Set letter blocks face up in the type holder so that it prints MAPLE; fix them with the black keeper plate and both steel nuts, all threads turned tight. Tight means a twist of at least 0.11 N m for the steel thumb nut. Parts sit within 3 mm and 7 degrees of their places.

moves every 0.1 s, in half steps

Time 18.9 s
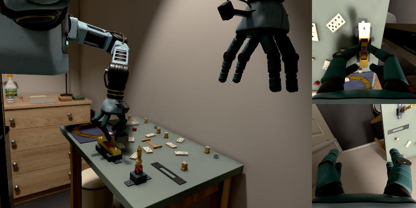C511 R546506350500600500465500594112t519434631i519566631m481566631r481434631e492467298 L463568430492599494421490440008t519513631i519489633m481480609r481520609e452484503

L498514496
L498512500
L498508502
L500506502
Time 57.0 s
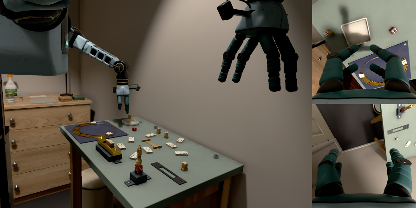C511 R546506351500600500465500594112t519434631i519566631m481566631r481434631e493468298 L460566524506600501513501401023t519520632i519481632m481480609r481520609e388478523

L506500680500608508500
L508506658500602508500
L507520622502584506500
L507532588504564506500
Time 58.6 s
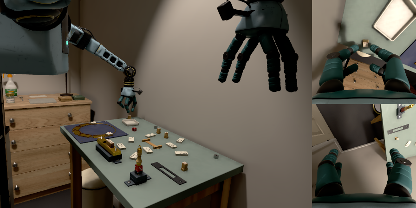C511 R546506351500600500465500594112t519434631i519566631m481566631r481434631e493467298 L462572553500600500451500413023t519520632i519481632m481480609r481520609e402478525

hold
hold
hold
L496502498
L496508498500502500500
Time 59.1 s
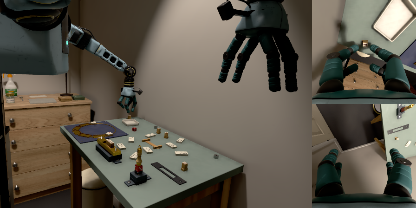C511 R546506351500600500465500594112t519434631i519566631m481566631r481434631e493467298 L462572552500600500451500413023t519520632i519481632m481480609r481520609e402478525

L492518496500504500500
L492526496
L492532496
L494532496500502500500
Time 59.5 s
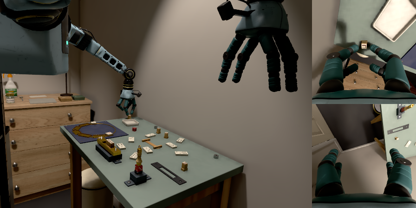C511 R546506351500600500465500594112t519434631i519566631m481566631r481434631e493467298 L461577552500600500450500414023t519520632i519481632m481480609r481520609e403479525

L496526496
L496520498
hold
hold
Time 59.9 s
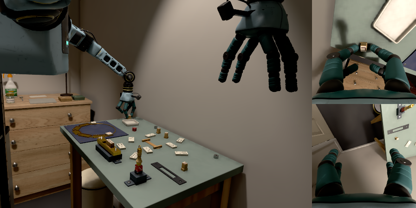C511 R546506351500600500465500594112t519434631i519566631m481566631r481434631e493467298 L461580552500600500449500414023t519520632i519481632m481480609r481520609e404480525

hold
hold
Lt499492500i500507500
Li500509500
Li500510500
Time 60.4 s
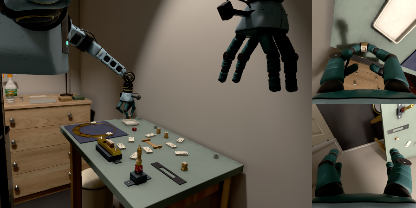C511 R546506351500600500465500594112t519434631i519566631m481566631r481434631e493467298 L461580552500600500449500414013t518515632i519485632m481480609r481520609e405481525

hold
Lt500498499i500509498
Lt501496498i500512496
Lt501495497i500514495
Lt501493496i500515494
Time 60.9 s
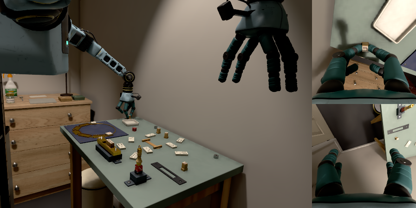C511 R546506351500600500465500594112t519434631i519566631m481566631r481434631e493467298 L461580552500600500449500414009t519515632i519490632m481480609r481520609e405481525

Lt501491496i500516493
Lt500488496
hold
hold
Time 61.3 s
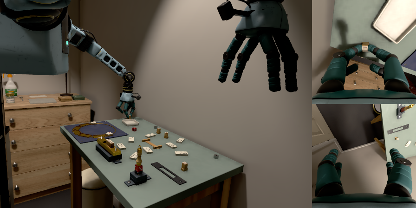C511 R546506351500600500465500594112t519434631i519566631m481566631r481434631e493467298 L461580552500600500449500414007t519514631i519491632m481480609r481520609e405481525

L500488498
L500474496
L498448488500502500500
L498426474
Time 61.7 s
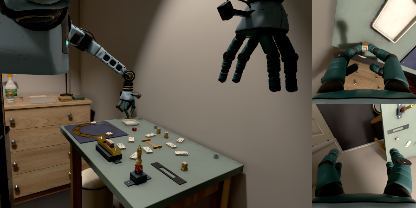C511 R546506351500600500465500594112t519434631i519566631m481566631r481434631e493467298 L461577552500600500449500414007t519514631i519490632m481480609r481520610e403480525

L497416450500506500500
L495420424498510500500
L495442394498512502500
L495462370498514502500
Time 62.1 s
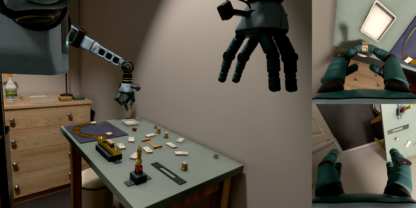C511 R546506351500600500465500594112t519434631i519566631m481566631r481434631e493467298 L461565542500600500445500416007t519514631i519490632m481480609r481520609e394477524

L493482352496516502500
L492492342496516502500
L492496338496516502500
L492498336496516502500
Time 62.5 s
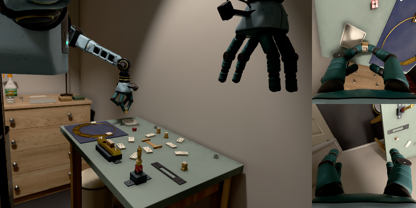C511 R546506351500600500465500594112t519434631i519566631m481566631r481434631e493467298 L460563522499600499440499420007t519514631i519490632m481480609r481520609e390477524

L492500334496516502500e536500508
L490500334496518502500e554496507
L490500336496518504500
L490498336496518504500
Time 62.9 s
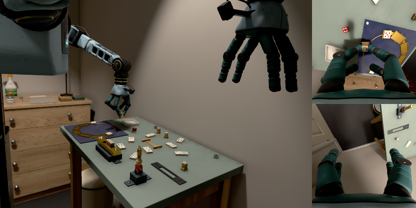C511 R546506351500600500465500594112t519434631i519566631m481566631r481434631e493468298 L459563497498600499433498426007t519514631i519490632m481480609r481520609e397477525

L490500336496516504500
L490500334496516502500
L490500334496516502500
L490500336494516502500e646516465
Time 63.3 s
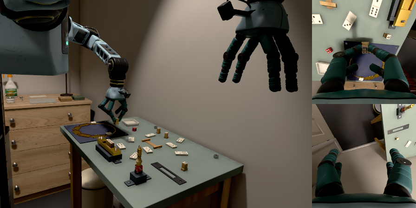C511 R546506351500600500465500594112t519434631i519566631m481566631r481434631e493468298 L458563470496600498426496433007t519514631i519490632m481480609r481520609e414478524

L490498344494516502500e646518451
L491500356494516502500
L491502380496514502500
L491506406496512502500
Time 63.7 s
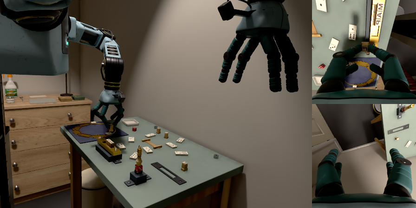C511 R546507350500600500465500594112t519434631i519566631m481566631r481434631e493468298 L457563447495600497421494440007t519514631i519490632m481480609r481520609e436481516

L493518438
L496528464
L496532482
L496528494
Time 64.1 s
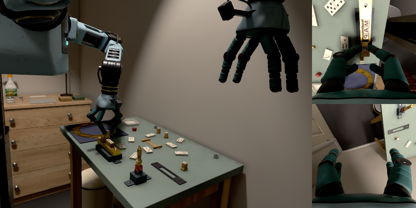C511 R546507350500600500465500594112t519434631i519566631m481566631r481434631e493468298 L457566439494600497419493442007t519514631i519490632m481480609r481520609e443484511

L496520498
hold
hold
hold
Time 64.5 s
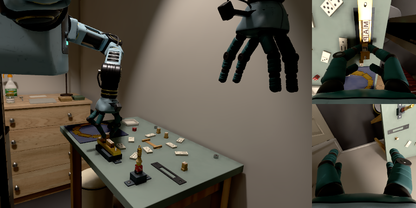C511 R546507350500600500465500594112t519434631i519566631m481566631r481434631e493468298 L457569439494600496419493442007t519514631i519490632m481480609r481520609e443486510

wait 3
L498500502
hold
hold
L498504502498502504500
L498506500494504506500
L498510500494504508500
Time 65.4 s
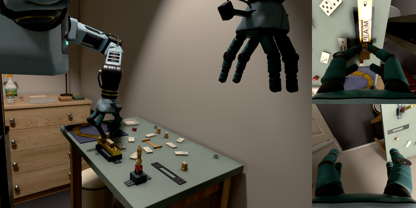C511 R546507350500600500465500594112t519434631i519566631m481566631r481434631e493468298 L457569439492600495418491443007t519514631i519490632m481480609r481520609e443486510

L498510500
L498508502
L500506502
L502502504
